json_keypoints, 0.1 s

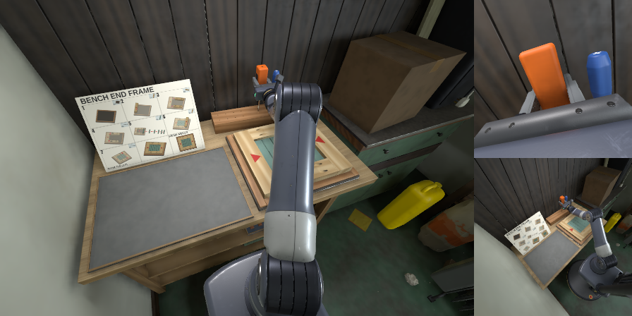R 799 -275 221, 99 -10 5, -10 -100 0, 42. Base. Head -20 49. Camera 15 125 680, 62 -23 -75, -35 -94 0
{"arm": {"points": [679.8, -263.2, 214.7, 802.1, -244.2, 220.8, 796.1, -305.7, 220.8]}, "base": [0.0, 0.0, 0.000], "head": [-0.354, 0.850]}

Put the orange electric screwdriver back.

{"arm": {"points": [679.8, -264.1, 214.1, 802.9, -233.1, 221.1, 795.3, -316.6, 221.2]}, "base": [0.0, -0.2, 0.000], "head": [-0.352, 0.848]}
